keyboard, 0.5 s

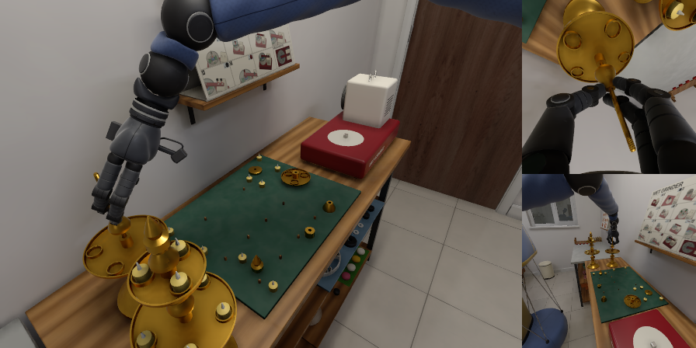R -291 336 393, -47 81 -35, 15 -32 -94, 0, tips 0 -15 177, 15 15 178, -15 0 174. Base. Camera 1373, -3 57 82, 100 5 0

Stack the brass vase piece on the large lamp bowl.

> f15 x1 middle 0 -1 0
